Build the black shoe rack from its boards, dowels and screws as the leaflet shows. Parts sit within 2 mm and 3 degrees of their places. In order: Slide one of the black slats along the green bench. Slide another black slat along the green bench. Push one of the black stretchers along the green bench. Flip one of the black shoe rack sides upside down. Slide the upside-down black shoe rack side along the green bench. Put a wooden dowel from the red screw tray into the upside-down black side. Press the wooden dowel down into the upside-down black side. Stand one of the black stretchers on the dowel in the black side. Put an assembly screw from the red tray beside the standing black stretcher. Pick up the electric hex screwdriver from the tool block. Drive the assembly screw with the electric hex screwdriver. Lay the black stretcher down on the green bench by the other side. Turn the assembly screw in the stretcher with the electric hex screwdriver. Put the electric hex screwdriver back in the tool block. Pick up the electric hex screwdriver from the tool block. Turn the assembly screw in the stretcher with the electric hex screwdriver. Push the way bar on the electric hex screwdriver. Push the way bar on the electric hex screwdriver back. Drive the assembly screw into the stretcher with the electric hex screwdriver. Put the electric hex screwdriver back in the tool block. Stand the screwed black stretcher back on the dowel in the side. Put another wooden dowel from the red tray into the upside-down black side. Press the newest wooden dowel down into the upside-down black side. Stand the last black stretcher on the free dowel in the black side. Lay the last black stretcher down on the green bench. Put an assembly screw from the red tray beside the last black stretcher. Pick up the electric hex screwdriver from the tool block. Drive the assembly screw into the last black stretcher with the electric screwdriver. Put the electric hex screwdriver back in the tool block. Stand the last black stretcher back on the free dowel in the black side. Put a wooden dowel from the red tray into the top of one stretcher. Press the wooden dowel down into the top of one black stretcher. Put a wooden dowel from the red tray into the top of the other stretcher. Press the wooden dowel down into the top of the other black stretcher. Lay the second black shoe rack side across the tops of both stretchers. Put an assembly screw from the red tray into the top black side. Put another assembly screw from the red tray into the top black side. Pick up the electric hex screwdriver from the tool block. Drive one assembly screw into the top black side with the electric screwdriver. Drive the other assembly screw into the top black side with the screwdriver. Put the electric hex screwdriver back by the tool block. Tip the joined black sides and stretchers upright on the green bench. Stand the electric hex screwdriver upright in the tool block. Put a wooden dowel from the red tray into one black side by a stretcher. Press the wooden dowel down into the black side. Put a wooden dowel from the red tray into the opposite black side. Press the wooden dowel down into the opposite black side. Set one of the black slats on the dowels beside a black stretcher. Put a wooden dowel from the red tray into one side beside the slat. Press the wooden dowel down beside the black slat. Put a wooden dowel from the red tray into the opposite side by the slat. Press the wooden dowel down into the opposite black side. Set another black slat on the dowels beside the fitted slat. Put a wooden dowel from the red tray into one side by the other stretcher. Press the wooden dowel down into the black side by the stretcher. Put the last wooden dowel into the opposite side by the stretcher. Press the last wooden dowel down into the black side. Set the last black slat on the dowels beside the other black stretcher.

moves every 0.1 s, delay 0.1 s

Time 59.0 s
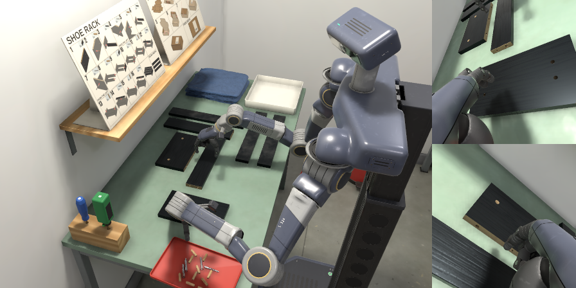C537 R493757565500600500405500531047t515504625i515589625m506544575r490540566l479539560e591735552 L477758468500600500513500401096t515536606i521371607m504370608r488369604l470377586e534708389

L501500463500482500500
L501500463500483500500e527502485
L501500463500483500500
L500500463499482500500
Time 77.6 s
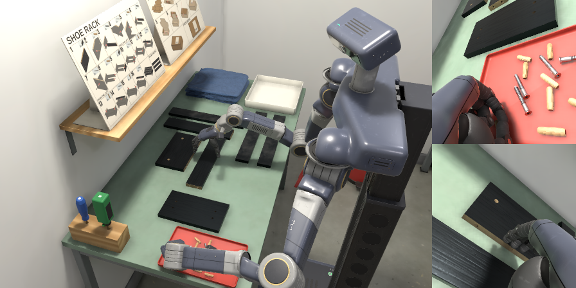C537 R494757565500600500405500532092t515493624i521600625m504600625r488601622l472601604e591735552 L473770435500600500520500402000t517458605i520450607m507456571r490460563l479461556e540695375

L503488501t502493495i502507495m500500497r500500497l500500498
L502489500t501499498i501502498m500500497r500500497l500500498
L502490500t501502499i501499499m500500497l500500498
L502493501i501499500m500500497r500499498l500499499
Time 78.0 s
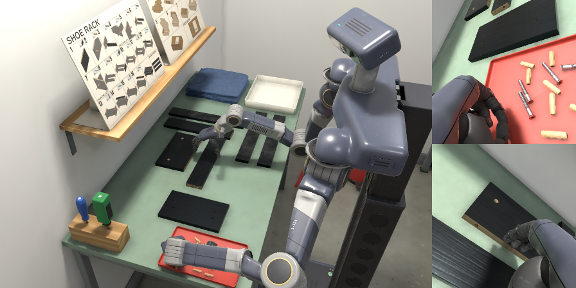C537 R494757565500600500405500532092t515493624i521600625m504600625r488601622l472601604e591735552 L474765435500600500520500402000t516460605i519449607m507456567r490460559l479460553e541693374

L502496501m500499499l500499500
Lm500500501r500499501l500499501
Lt502492496i501507495m500500502l500500502
Lt503484490i503514489l500500501
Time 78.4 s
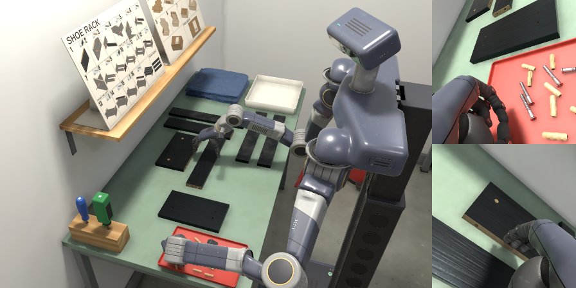C537 R494757565500600500405500532092t515493624i521600625m504600625r488601622l472601604e591735552 L474764435500600500520500402000t517461605i520448607m507456566r490459559l479459553e541693373

Lt503482488i503515487m500499498r499499498l500499499
L501499501t502488492i501511492m500500497l500499498e494490499
Lt502492495i502507495m500500497r500499497l500499498e488479498
Lt502497498i502503498m500500497r500499498l500499498e487474498
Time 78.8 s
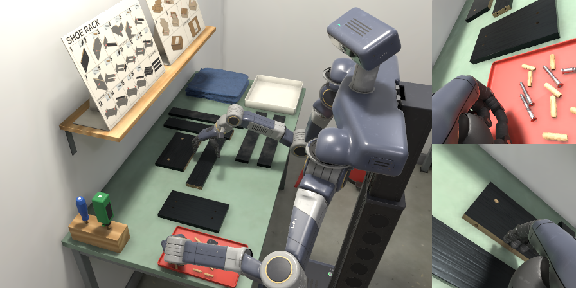C537 R494757565500600500405500532092t515493624i521600625m504600625r488601622l472601604e591735552 L474764435500600500520500402000t516459604i519450606m507456564r490458557l478458552e541691373

Lt501502501i501498501r500499498l500499498e488474499
Lt501503501m500499499l500500499e487475501
Li499498501m500500502r500501501l501501502e489479502
Lt501499499i500501499m500501504r500501503l501502503
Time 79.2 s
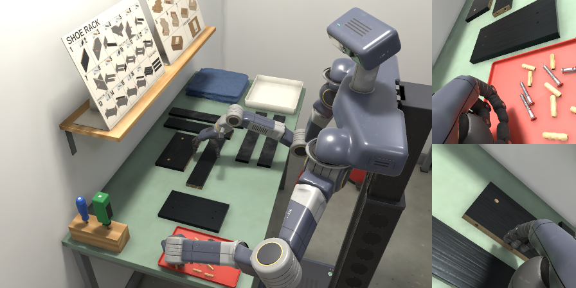C537 R494758565500600500405500532092t515493624i521600625m504600625r488601622l472601604e591735552 L474764435500600500520500402000t517461605i521448607m507455562r490457555l478458550e535679373

L501499500t502489494i502510493m500501504r500501504l501501503
Lt503481488i503517487r500500502
Lt503482488i504517487m500499499r500499498l500499499
Lt503487491i504512491m500500497l500499498
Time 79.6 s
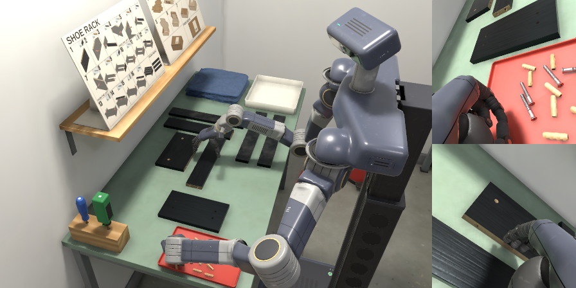C537 R494757565500600500405500532092t515493624i521600625m504600625r488601622l472601604e591735552 L474764435500600500520500402000t517459604i520449606m507456566r490458559l479459554e534677373

L502499501500498500500t502489493i503510493m500500498r500500498
L505499501502495499500t501497497i502502497m500500502r500501502l501500501
L509500501503492498500t500508501i500490501m500500505r500502506l501502505e506499496
L513500502504489496500t500514503i499484502m499501509r500502508l501502507
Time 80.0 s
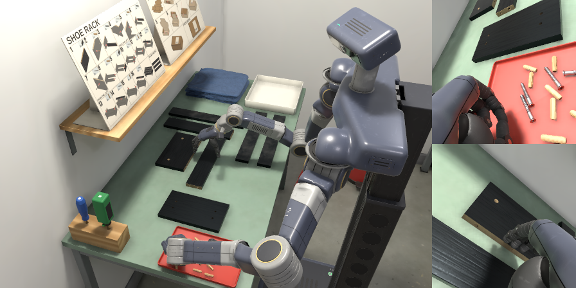C537 R494758565500600500405500532092t515493624i521600625m504600625r488601622l472601604e591735552 L475764435501600502525502403000t517459603i520449606m507456565r490458558l479458552e535677372

L514500501505486496500i498486503m499501508
L515500502506485496500t500507501r500501503l500501503
L516500502506485496500t500501500i499499500r500500502
L516500502506485496500t500499500i499501500e516499492
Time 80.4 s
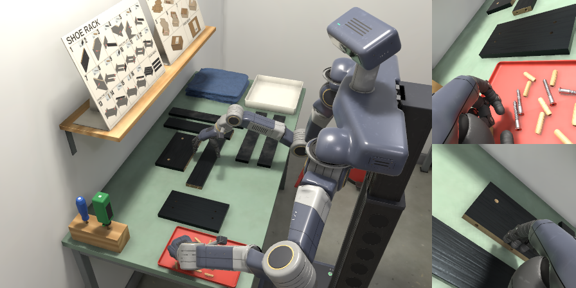C537 R494758565500600500405500532092t515493624i521600625m504600625r488601622l472601604e592735552 L481764436506599510545507411012t517472606i519434608m506457574r490460565l479461559e541677369

L516500502506485495500t500498500i499502500e514498493
L515500502506484495500e514499494
L515500502506484496500e515499494
L516501502506485496500i500501500
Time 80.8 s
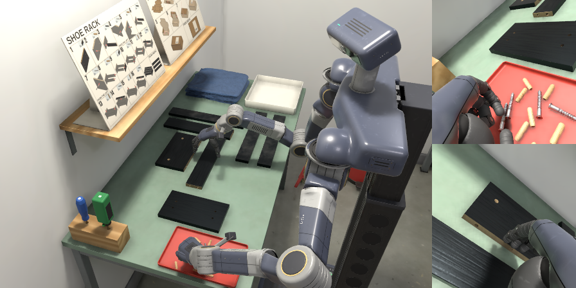C537 R494757565500600500405500532092t515493624i521600625m504600625r488601622l472601604e591735552 L487764437509597521566510425009t517470606i518435608m506457574r490460566l479461559e548676365

L516501502506485495500t500499500
L516500502506485495500
L516500502505485496500
L516501502505485496500
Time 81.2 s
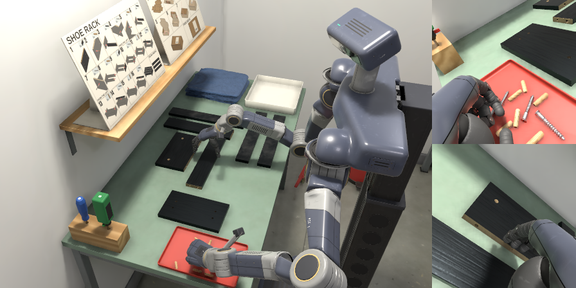C537 R494757565500600500405500532092t515493624i521600625m504600625r488601622l472601604e591735552 L494765438510594532582511444008t517469606i518436608m506457574r490460566l479461559e555676363

L515501502506485496500
L514500502505487496500
L512500501504489497500
L508500501503492498500
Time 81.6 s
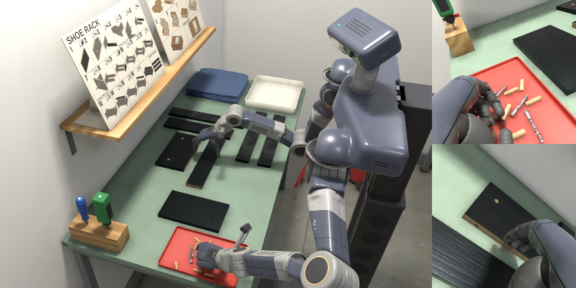C537 R494757565500600500405500532092t515493624i521600625m504600625r488601622l472601604e591735552 L500765439507591541592510463008t517469606i518436608m506457574r490460566l479461559e561675361

L506500501502496499500
hold
hold
hold
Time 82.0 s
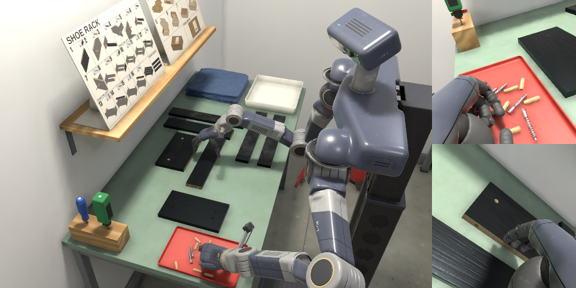C537 R494757565500600500405500532092t515493624i521600625m504600625r488601622l472601604e591735552 L502765440506590544595509469008t517469606i518436608m506457574r490460566l479461559e564676361

L501502500
L501506500500500499500
L501510500
L500511500
L500511499
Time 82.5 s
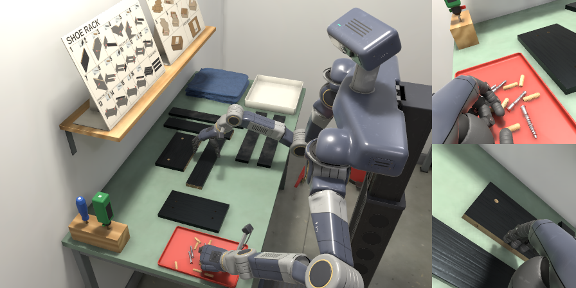C537 R494757565500600500405500532092t515493624i521600625m504600625r488601622l472601604e591735552 L502768439507589544595508469008t517469606i518436608m506457574r490460566l479461559e564678361

L501509500
L501506500
L501502500
L501501499t500500501
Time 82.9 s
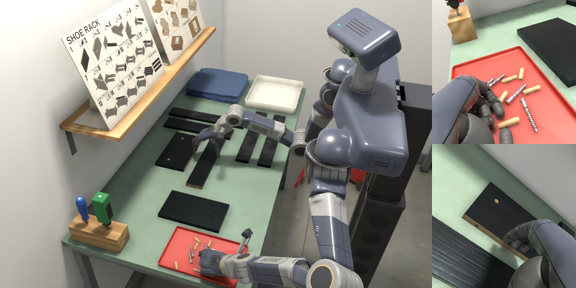C537 R494757565500600500405500532092t515493624i521600625m504600625r488601622l472601604e591735552 L501772439507589544595508469008t517469606i518436608m506457574r490460566l479461559e565683362

hold
Lt500500501
hold
hold
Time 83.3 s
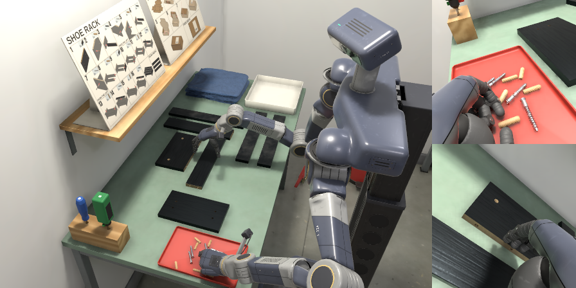C537 R494757565500600500405500532092t515493624i521600625m504600625r488601622l472601604e591735552 L501772439507589544595508469007t518468606i518436608m506457574r490460566l479461559e565683362

Lt499499501i500502500
Lt499496501i500505500
L500500501
L500500501i500505499
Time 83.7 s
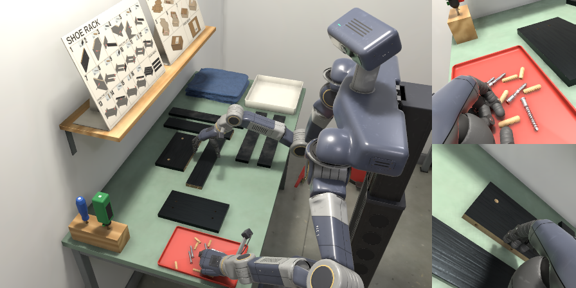C537 R494757565500600500405500532092t515493624i521600625m504600625r488601622l472601604e591735552 L502772439507589544595508469005t518467606i518437608m506457574r490460566l479461559e565683362

Li501505499
L501500500
L501499500t500504500i501504500
Lt499504500i500504500
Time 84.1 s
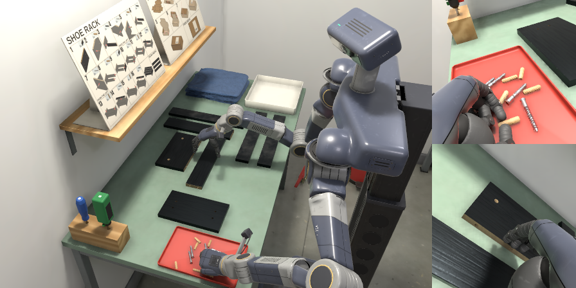C537 R494758565500600500405500532092t515493624i521600625m504600625r488601622l472601604e591735552 L501772439507589544595508469000t518464606i519443608m506457574r490460566l479461559e565683362

Li500504500
Lt500499499i500500499r500500499
Lt500495499i500502498m500499498r500500498l500500499
Lt501493498i501503497m500500497r500500497l501500497
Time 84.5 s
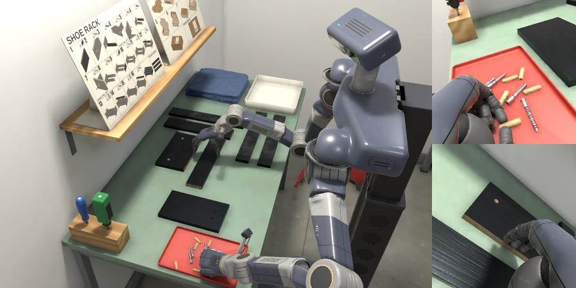C537 R494757565500600500405500532092t515493624i521600625m504600625r488601622l472601604e591735552 L501772439507589544595508469000t518467606i519446608m506457574r490460566l479461559e565683362

L501500500m500500497r500500497
Lt500495498i501504498m500500497r500500497
Lm500500497r500500497l500500497
Li501505498m500500497r500500497
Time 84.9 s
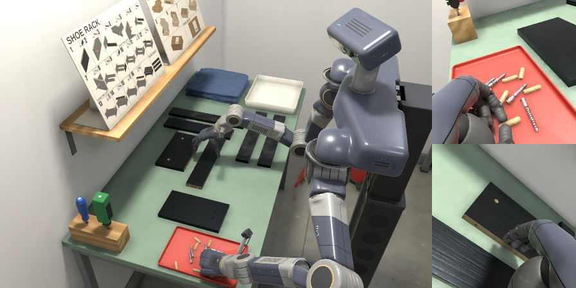C537 R494757565500600500405500532092t515493624i521600625m504600625r488601622l472601604e591735552 L501772439507589544595508469000t518464606i519446607m506457571r490460563l479461556e565683362

Lm500500497r500500497
Lm500500497r500500497l500499498
hold
Lm500500497r500499498l500499498
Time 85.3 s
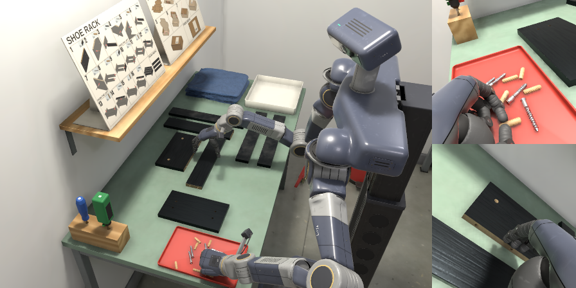C537 R494757565500600500405500532092t515493624i521600625m504600625r488601622l472601604e591735552 L501772439507589544595508469000t518464606i520446608m506456567r491460559l479461554e565683362

hold
hold
Lm500499499r499499499l500499499
hold
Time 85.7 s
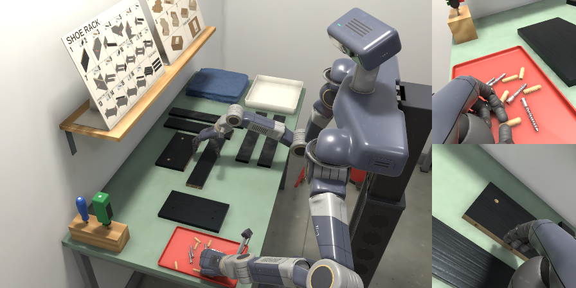C537 R494757565500600500405500532092t515493624i521600625m504600625r488601622l472601604e591735552 L501772439507589544595508469000t518464606i520446608m506456564r491459557l479460552e565683362

hold
Lm500499499r500498499l500499500
hold
hold
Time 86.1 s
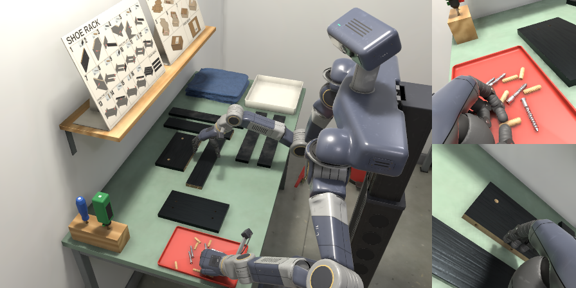C537 R494757565500600500405500532092t515493624i521600625m504600625r488601622l472601604e591735552 L501772439507589544595508469000t518464606i520446608m506455563r490458556l478459551e565683362

hold
L501497501
L501494501
L501489501
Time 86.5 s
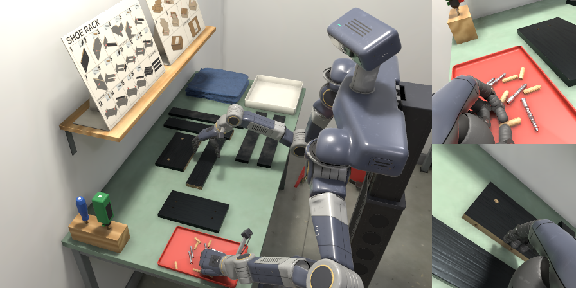C537 R494757565500600500405500532092t515493624i521600625m504600625r488601622l472601604e591735552 L501772439507590544595508469000t518464606i520446608m506455562r490457556l478458551e565682362

L501485503499501501500
L500486508499503505500
L499489515498505510500
L498492521498507513500
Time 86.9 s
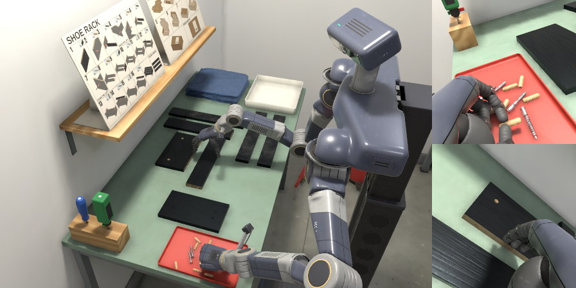C537 R494757565500600500405500532092t515493624i521600625m504600625r488601622l472601604e591735552 L501767440505590543594511467000t518464606i520446608m506455562r490457556l478458551e563678361

L497494525497508515500
L497494526497508517500
L497494526497509517500
L497494525497508517500
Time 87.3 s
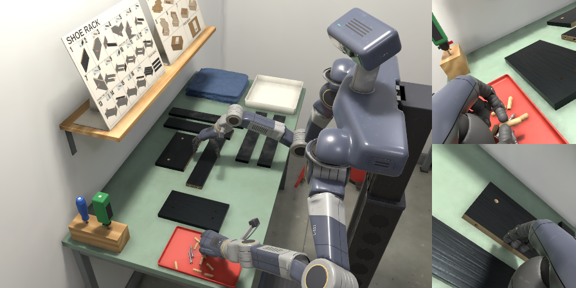C537 R494757565500600500405500532092t515493624i521600625m504600625r488601622l472601604e591735552 L499764450490591539585529455000t518464606i520446608m506455562r490457556l478458551e563684363

L497495525497508516500e508528509
L497495525497509516500e512532512
L497495524497509517500
L497495524497508516500t501495497e511530515
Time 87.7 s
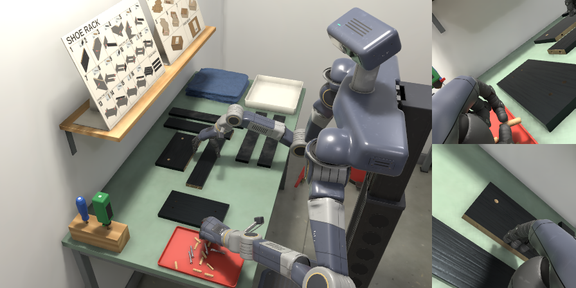C537 R494757565500600500405500532092t515493624i521600625m504600625r488601622l472601604e591735552 L496761461472588538568546443000t518464606i520446608m506455562r490457556l478458551e566696367

L497495524497508516500
L497495526497509516500
L497495526497509516500
L497495525497509517500
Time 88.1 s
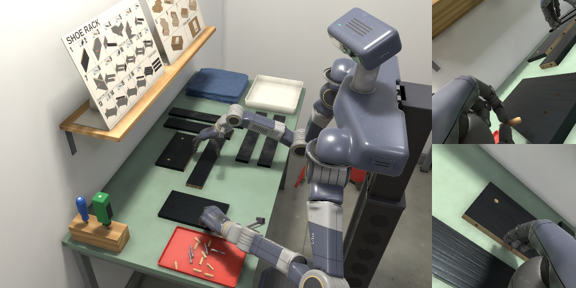C537 R494757565500600500405500532092t515493624i521600625m504600625r488601622l472601604e591735552 L494759472456581538548557433000t518464606i520446608m506455562r490457556l478458551e564705372

L498495524497509517500
L498495525497508516500
L497496525497508516500
L496496524497509517500
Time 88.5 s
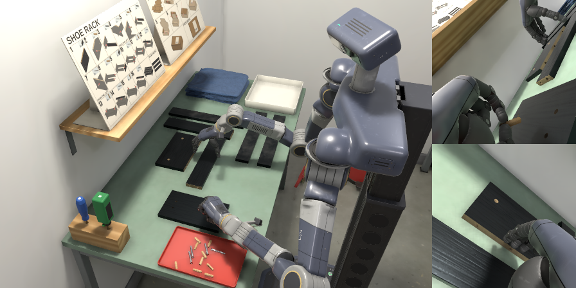C537 R494757565500600500405500532092t515493624i521600625m504600625r488601622l472601604e591735552 L492757483442571541523563425000t518464606i520446608m506455562r490457556l478458551e555707376

L496496524497509517500
L494497523496508516500
L492498521494508515500
L487500517490507513500
